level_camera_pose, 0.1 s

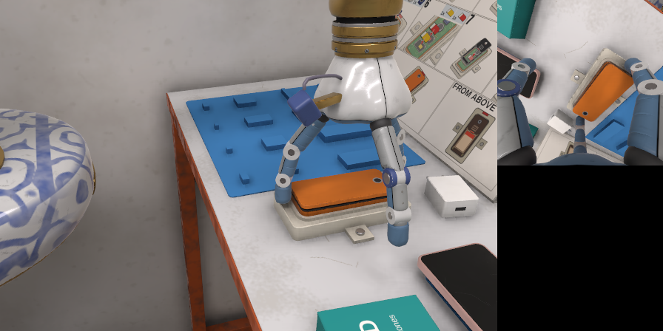R 112 296 421, 4 98 -17, -26 18 95, 140, tips 0 -78 146, 68 39 147, -68 39 146. Camera 337, 0 52 85, 100 1 0
R528574355504598483474518595140t500500500i500500500m500500500

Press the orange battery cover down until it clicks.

R528574355504598483474518595142t500498500i501500500m499501500
